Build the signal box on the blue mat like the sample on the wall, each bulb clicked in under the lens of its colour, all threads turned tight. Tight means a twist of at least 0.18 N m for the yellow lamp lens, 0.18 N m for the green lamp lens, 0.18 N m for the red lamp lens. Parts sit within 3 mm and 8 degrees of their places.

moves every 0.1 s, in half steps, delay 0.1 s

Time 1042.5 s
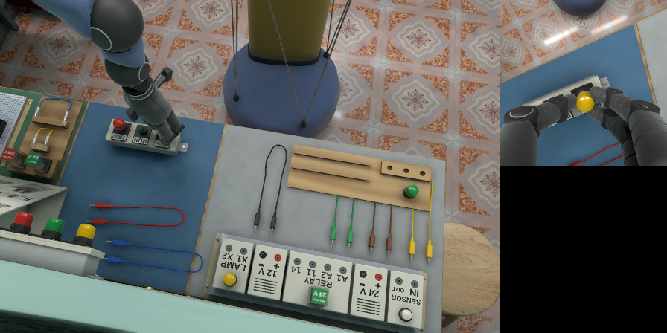C569 R444710356500600500567500426015t500480676i515518677m485517678e360595416

R504498502500594500500e494510502
R504498502500594500500
R504496502500596500500
R504496500500580500500t500507498i500495499m500495499e496506502
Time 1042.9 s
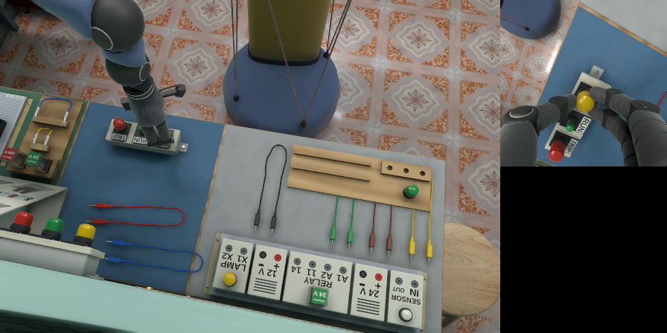C569 R444710356500600500511500401015t500480676i515518677m485518678e360596416

R502496500500546500500t500501500i500499500m500499500e500490504
R502494502t500499500i500501500m500501500
R502496502t500498500i500503500m500503500
Rt500497499i500504499m500504499
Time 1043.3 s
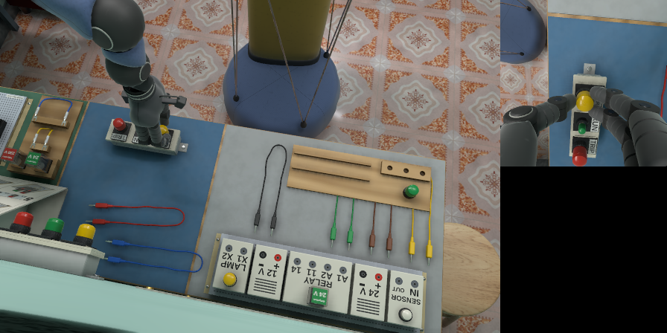C569 R444710356501600500482500402019t500478677i515519678m485519678e360595416

Ri500503500
Ri500502500m500502500
R502496502498486500500i500502500m500502500e498498504
R502498502498450500500i500502500
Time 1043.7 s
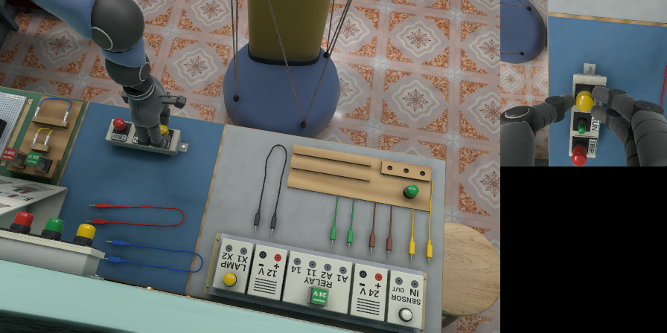C569 R444710356501600500483500401024t500475676i515522677m485522678e360595416

R500498502500420500500m500502500e500496504
R500498502500406500500t500499501
R500496500500404500500e500494504
R500496502500402502500
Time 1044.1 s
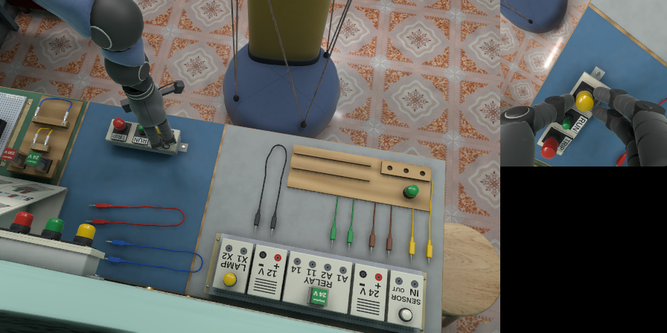C569 R444710356501600499541499409026t500475676i515524678m485524678e360593416

R502496500500404502500
R502498500500404500500e500496502
R502498500500404500500
R500496500500404500500e502494502
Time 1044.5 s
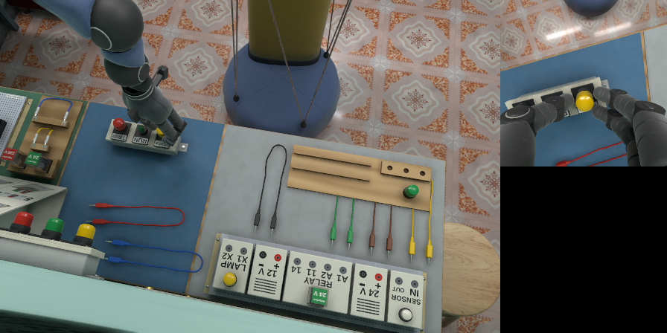C569 R444710355501600500594499466027t500474677i515524678m485524678e361591416

R502496500500402500500
R502496500500404500500e502494502
R502498500500404500500
R504498500500404500500e504492500
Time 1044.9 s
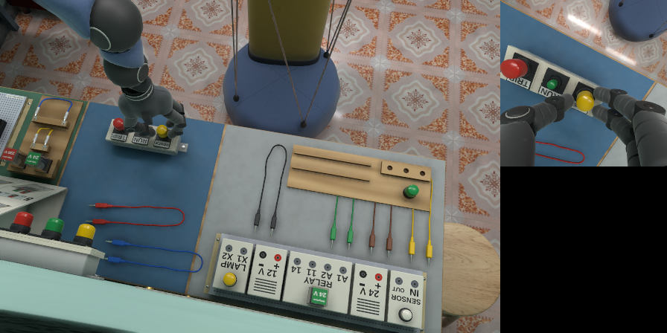C569 R444710355501600500596499528027t500474677i515524678m485524678e361590416

R504498502500404500500
R502496502498404502500e502492502
R502496502498404500500
R504496500500404500500e500494502
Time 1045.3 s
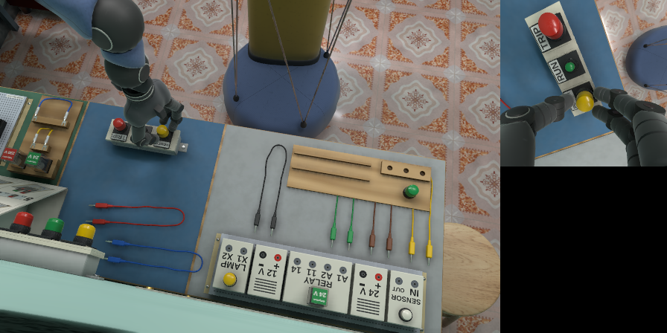C569 R444710355500600500554500584027t500474677i515524678m485524678e363588416

R504498502500404500500
R504498502500404500500e504490500
R504496502500404500500
R504496502500402500500
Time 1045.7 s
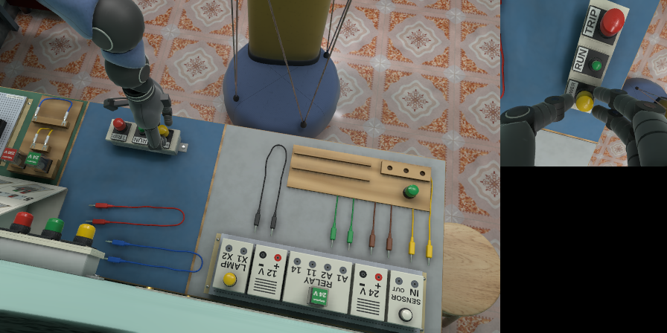C569 R444710355501600500486500599027t500474677i515524678m485524678e364585416

R504498502500402500500e502494502
R502498502500404500500
R504496504498404500500e504490504
R502496506500404500500
